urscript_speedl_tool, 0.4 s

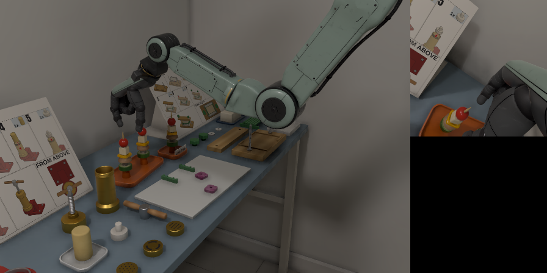R -224 393 1105, -1 100 0, -84 -1 55, 34, tips 19 19 149, 20 92 150, 8 52 89, -13 49 79. Camera 577, 0 36 93, 100 0 0

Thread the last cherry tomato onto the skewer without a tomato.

speedl(in_tool([0.007, -0.087, -0.072, 0.00, 0.00, 0.00]), a=5)
rq_move(178)
set_thumb([-0.001, 0.004, 0.000])
set_index([0.000, 0.000, 0.000])
set_middle([0.000, -0.001, 0.002])
set_ring([0.000, 0.000, 0.000])
